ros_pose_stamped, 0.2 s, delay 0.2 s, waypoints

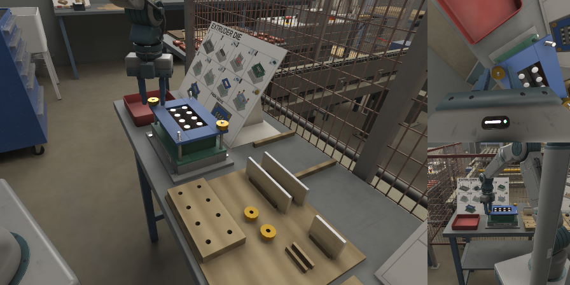R 533 129 117, -1 1 -100, 66 -75 -1, 39. Base. Camera 143 -404 427, 64 51 -57, 64 -76 3
pose: {position: {x: 0.5327, y: 0.1288, z: 0.1172}, orientation: {x: -0.937, y: -0.351, z: 0.002, w: 0.005}}
gripper: {position: 0.0390}
base: {forward: 0.0000, left: 0.0000, turn_left: 0.000}

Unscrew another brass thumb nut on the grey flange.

pose: {position: {x: 0.5321, y: 0.1295, z: 0.1172}, orientation: {x: -0.809, y: -0.588, z: 0.003, w: 0.004}}
gripper: {position: 0.0206}
base: {forward: 0.0001, left: 0.0000, turn_left: -0.001}
